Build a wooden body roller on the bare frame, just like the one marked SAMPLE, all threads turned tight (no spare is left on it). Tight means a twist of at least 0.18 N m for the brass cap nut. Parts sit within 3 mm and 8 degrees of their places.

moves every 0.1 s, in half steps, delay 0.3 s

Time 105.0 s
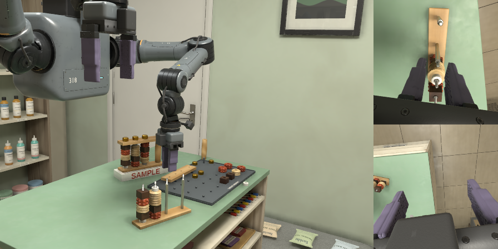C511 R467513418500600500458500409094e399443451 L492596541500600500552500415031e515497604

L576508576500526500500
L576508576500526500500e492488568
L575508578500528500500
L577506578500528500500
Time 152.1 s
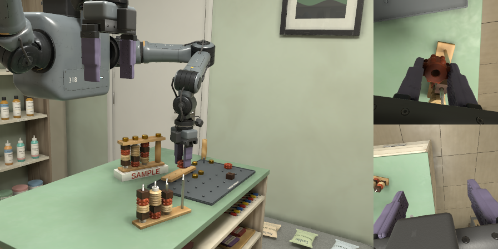C511 R467513418500600500458500409094e400443451 L499598555500600500565500424037e517501623

L457500437
L472500457
L487500478
hold
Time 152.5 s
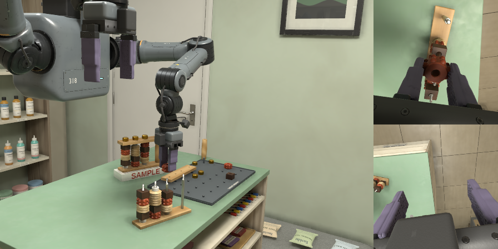C511 R467513418500600500458500409094e400444451 L487596537500600500565500424037e514498601

hold
hold
L513508510
L523516520
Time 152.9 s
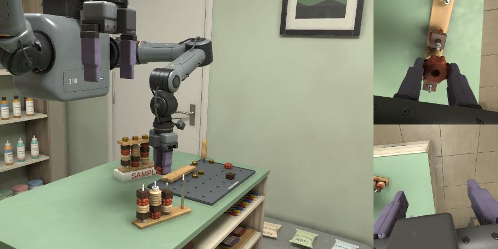C511 R467513418500600500458500409094e400444452 L485596533500600500565500424037e512499594

L520524517
L509528509
L502530502
L502528500
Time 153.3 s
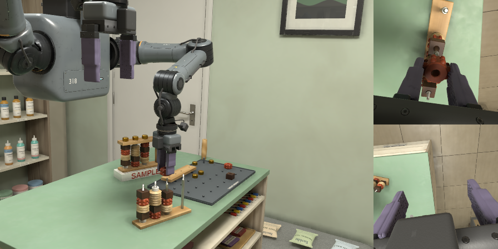C511 R467513418500600500458500409094e400444452 L487598535500600500565500424037e513500597

L500528500
L500530500
L500532500
L500532500500500500512
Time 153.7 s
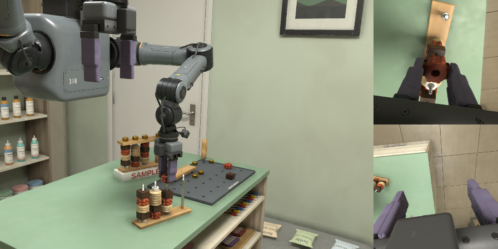C511 R467513418500600500458500409094e400444452 L489605536500600500565500424037e514504598

L500520500
hold
hold
hold
